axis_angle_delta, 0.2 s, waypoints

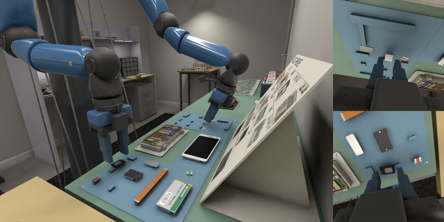R 337 -204 42, 0 0 -100, -18 -98 0, 38. L 469 171 36, -40 4 -91, -4 -100 -3, 23. Base. Camera 666 -489 282, -49 82 -30, 86 50 -4

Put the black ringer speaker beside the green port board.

right position: 0.0 0.0 -0.8; rotation: -0.89 -0.41 0.17 0.1
left position: 0.0 0.0 0.0
base: 0.0 0.0 0.0
